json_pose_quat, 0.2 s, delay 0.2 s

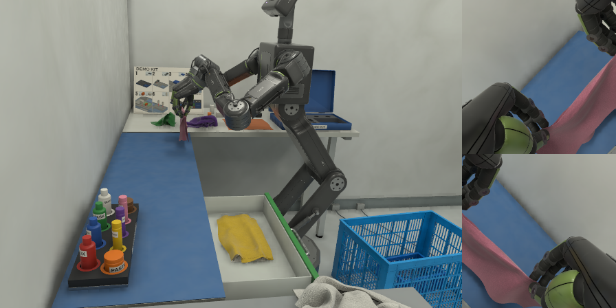R 458 -103 961, 0 0 -100, 97 25 0, 0, tips 16 43 122, 21 57 125, 4 57 124, -13 53 121, -28 55 109. L 457 62 961, 1 0 -100, -98 22 -1, 0, tips 15 -42 123, 20 -56 125, 4 -56 124, -13 -51 122, -28 -53 110. Base. Camera 532 1642 1321, -17 -93 -32, -99 16 5
{"right": {"position": [0.458, -0.103, 0.961], "rotation": [0.000, 0.614, 0.789, 0.002], "gripper": 0.000, "thumb": [0.016, 0.043, 0.122], "index": [0.021, 0.057, 0.125], "middle": [0.004, 0.057, 0.124], "ring": [-0.013, 0.053, 0.121], "little": [-0.028, 0.055, 0.109]}, "left": {"position": [0.457, 0.062, 0.961], "rotation": [0.004, -0.624, 0.781, -0.003], "gripper": 0.000, "thumb": [0.015, -0.042, 0.123], "index": [0.020, -0.056, 0.125], "middle": [0.004, -0.056, 0.124], "ring": [-0.013, -0.051, 0.122], "little": [-0.028, -0.053, 0.110]}, "base": [0.000, 0.000, 0.000]}

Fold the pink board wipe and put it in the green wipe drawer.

{"right": {"position": [0.427, -0.091, 0.961], "rotation": [-0.003, 0.614, 0.790, -0.002], "thumb": [0.016, 0.045, 0.122], "index": [0.020, 0.054, 0.123]}, "left": {"position": [0.425, 0.074, 0.960], "rotation": [0.002, -0.623, 0.783, -0.001], "thumb": [0.015, -0.046, 0.122], "index": [0.021, -0.051, 0.123], "middle": [0.004, -0.055, 0.124], "little": [-0.028, -0.054, 0.110]}}
